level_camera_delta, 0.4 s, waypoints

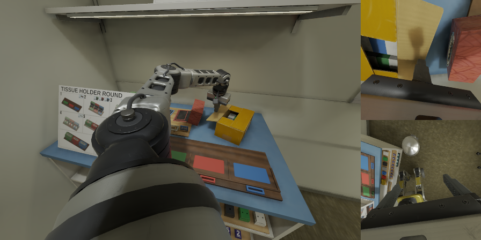R 352 45 -204, 0 100 0, 31 0 -95, 110. L 211 380 639, 10 96 25, -81 -6 59, 0. Base. Head 72 35. Camera 474, 0 58 81, 100 0 0

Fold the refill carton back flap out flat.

L517524487495501494500 B500500499
